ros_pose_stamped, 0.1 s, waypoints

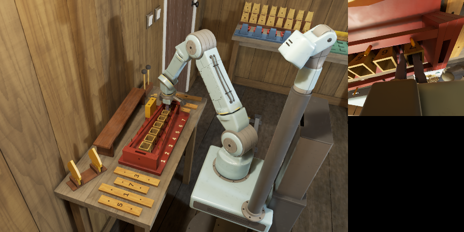R 462 -249 85, 0 -10 -99, 2 -99 10, 13. Base. Camera 59 870 979, 24 -75 -62, -94 -35 5
pose: {position: {x: 0.4622, y: -0.2491, z: 0.0854}, orientation: {x: 0.999, y: 0.012, z: -0.001, w: 0.051}}
gripper: {position: 0.0130}
base: {forward: 0.0000, left: 0.0000, turn_left: 0.000}

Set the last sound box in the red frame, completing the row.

pose: {position: {x: 0.4624, y: -0.2400, z: 0.1044}, orientation: {x: 0.999, y: 0.012, z: -0.001, w: 0.051}}
gripper: {position: 0.0138}
base: {forward: 0.0001, left: 0.0003, turn_left: 0.000}
